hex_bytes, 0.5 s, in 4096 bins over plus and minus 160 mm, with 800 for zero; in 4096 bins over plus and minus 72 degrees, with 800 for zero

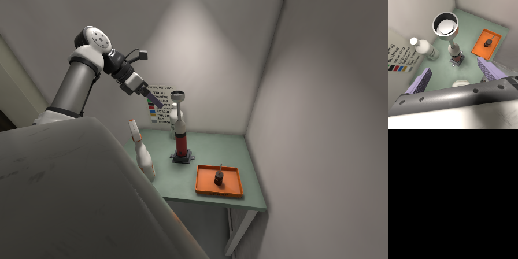R -160 196 484, 47 81 33, 57 0 -82, 110. Base. Head 46 35. Camera 1479, 0 57 82, 100 0 0

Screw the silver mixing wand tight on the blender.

done
